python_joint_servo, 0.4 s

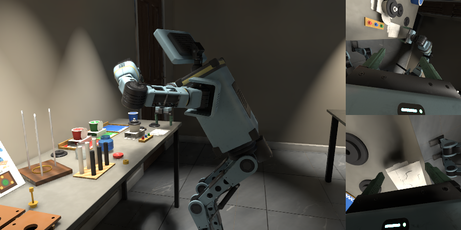R joints 121 62 -104 121 83 -78 163, 432 -289 54, 0 0 -100, -97 24 0, 110. L joints 128 53 -73 114 127 -62 63, 445 88 356, 1 -79 -61, 0 -61 79, 94. Torso joints 365. Base. Camera -177 1527 533, 28 -94 -21, -96 -28 -1
right.servo_j([2.106, 1.081, -1.824, 2.106, 1.450, -1.357, 2.850])
right.gripper.move(0.110)
left.servo_j([2.231, 0.919, -1.269, 1.987, 2.211, -1.076, 1.095])
left.gripper.move(0.094)
torso.move(0.365)
base.move(0.000, 0.000, 0.000)

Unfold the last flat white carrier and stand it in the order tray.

right.servo_j([2.026, 1.059, -1.848, 2.090, 1.369, -1.295, 2.866])
